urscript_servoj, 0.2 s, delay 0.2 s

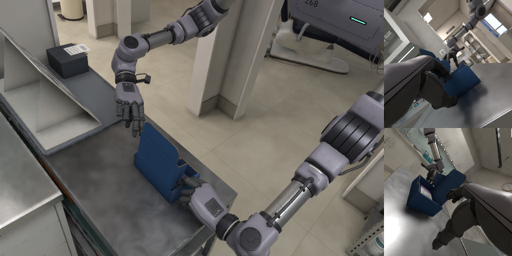R joints -1 35 90 101 -60 -91, 469 -296 87, 40 38 -84, 30 80 51, 96, tips 15 -12 123, 26 105 124, 5 106 125, -11 40 66, -27 38 59. L joints 35 -5 32 81 -86 -116, 487 -39 43, 1 -74 -68, 8 67 -73, 44, tips 15 -17 125, 23 -76 125, 5 -76 125, -11 -40 66, -27 -38 59. Torso joints 658. Base. Camera 858 199 697, -60 -43 -68, -68 72 15
servoj([-0.0194, 0.6024, 1.5726, 1.7554, -1.0432, -1.5843]) # right
rq_move(0) # right
set_thumb([0.015, -0.012, 0.123]) # right
set_index([0.026, 0.105, 0.124]) # right
set_middle([0.005, 0.106, 0.125]) # right
set_ring([-0.011, 0.040, 0.066]) # right
set_little([-0.027, 0.038, 0.059]) # right
servoj([0.6042, -0.0873, 0.5594, 1.4167, -1.4971, -2.0322]) # left
rq_move(139) # left
set_thumb([0.015, -0.017, 0.125]) # left
set_index([0.023, -0.076, 0.125]) # left
set_middle([0.005, -0.076, 0.125]) # left
set_ring([-0.011, -0.040, 0.066]) # left
set_little([-0.027, -0.038, 0.059]) # left
set_torso([0.658])
set_base([0.000, 0.000, 0.0000])

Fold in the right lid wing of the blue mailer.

servoj([-0.1061, 0.5260, 1.6727, 1.7283, -0.9571, -1.6891]) # right
set_index([0.026, 0.106, 0.124]) # right
set_middle([0.005, 0.107, 0.125]) # right
servoj([0.5768, -0.0901, 0.5909, 1.3741, -1.4749, -2.0148]) # left
rq_move(179) # left
set_index([0.021, -0.053, 0.120]) # left
set_middle([0.005, -0.061, 0.122]) # left
set_torso([0.657])
